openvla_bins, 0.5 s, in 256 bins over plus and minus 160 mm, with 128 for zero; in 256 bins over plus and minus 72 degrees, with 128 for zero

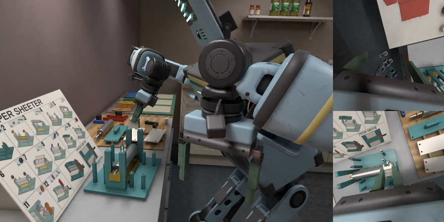R -120 28 898, -43 85 31, 17 -27 95, 20. L 85 127 412, -3 96 27, -85 -17 49, 110. Base. Camera 471, 3 -96 -27

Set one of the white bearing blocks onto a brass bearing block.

127 165 139 128 128 128 26 128 128 128 128 128 128 255 128 128 128
